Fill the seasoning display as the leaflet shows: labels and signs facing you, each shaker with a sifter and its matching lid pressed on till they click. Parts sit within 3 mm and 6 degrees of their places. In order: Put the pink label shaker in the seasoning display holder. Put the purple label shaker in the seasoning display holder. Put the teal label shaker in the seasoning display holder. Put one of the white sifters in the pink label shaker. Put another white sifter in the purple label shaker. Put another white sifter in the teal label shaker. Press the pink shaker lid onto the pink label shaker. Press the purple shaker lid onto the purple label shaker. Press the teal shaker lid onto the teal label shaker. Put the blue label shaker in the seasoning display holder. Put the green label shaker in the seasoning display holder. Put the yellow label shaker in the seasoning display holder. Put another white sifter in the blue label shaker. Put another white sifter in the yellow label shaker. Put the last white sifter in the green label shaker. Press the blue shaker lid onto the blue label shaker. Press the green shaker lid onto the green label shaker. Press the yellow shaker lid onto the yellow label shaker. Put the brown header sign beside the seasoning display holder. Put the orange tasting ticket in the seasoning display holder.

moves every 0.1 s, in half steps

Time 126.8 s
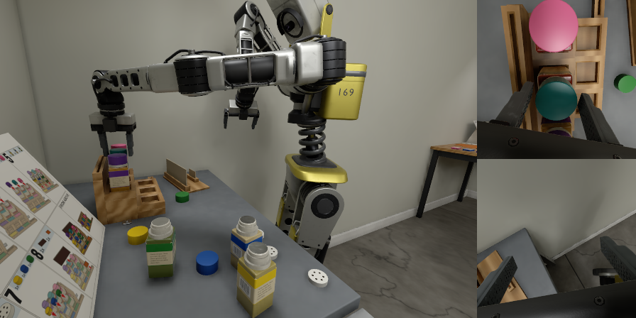C515 R504531485492576564599500513110e508426484 L408550417497599514598500520060e475491380

L506468494
L513438483500504500497
L534440466502510500500
L559466452504514500500
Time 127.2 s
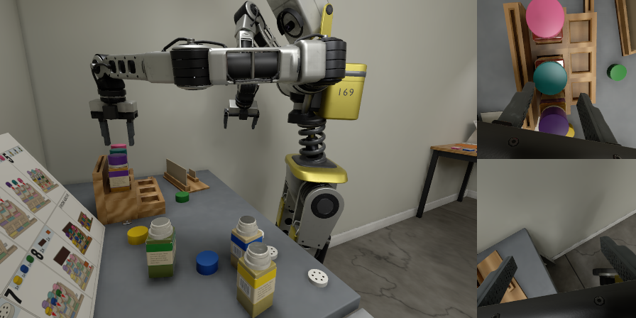C515 R504531485492576564599500513110e508426484 L413540413498599514599500515057e476489371

L577482441504518500500
L584488439504520500500e541502387
L586490439504522498500
L586490437504522498500
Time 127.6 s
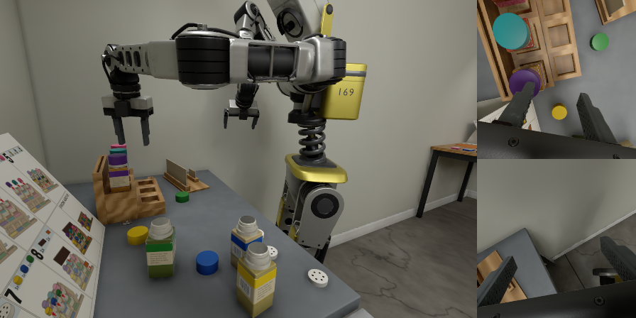C515 R504531485492576564599500513110e508426484 L428537401499599517600501503057e485489347

L588494437504522498500
L588498437504522498500
L588500437504522498500
L586502437504522498500
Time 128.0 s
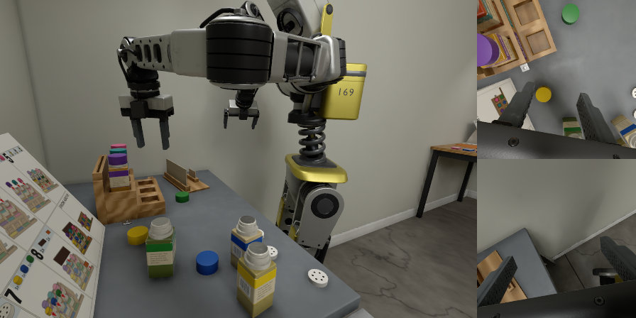C515 R504531485492576564599500513110e508426484 L449536386502598520599501485057e499490329

L588506437504522498500
L588510437504522498500
L588512437504522498500
L586516437504522498500
